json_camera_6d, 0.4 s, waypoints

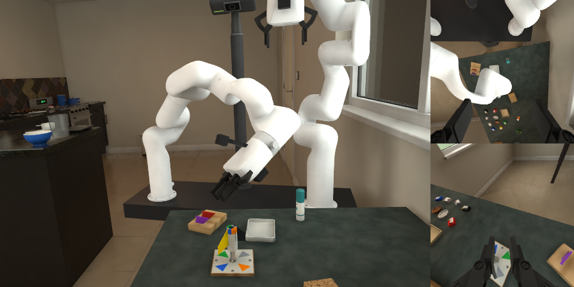R 19 115 767, -67 68 -29, -40 1 92, 24. L 200 -289 880, 6 97 22, 96 1 -28, 89. Camera 454, -6 -97 -22
{"right": {"position": [0.019, 0.115, 0.767], "rotation": [-0.626, -0.733, -0.265, -0.395, 0.006, 0.919], "gripper": 0.024}, "left": {"position": [0.200, -0.289, 0.880], "rotation": [0.273, -0.226, 0.935, 0.960, 0.006, -0.279], "gripper": 0.089}}

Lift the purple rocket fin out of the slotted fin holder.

{"right": {"position": [-0.007, 0.114, 0.833], "rotation": [-0.863, -0.505, 0.005, 0.018, -0.021, 1.000], "gripper": 0.024}, "left": {"position": [0.200, -0.289, 0.880], "rotation": [0.273, -0.226, 0.935, 0.960, 0.006, -0.279], "gripper": 0.089}}
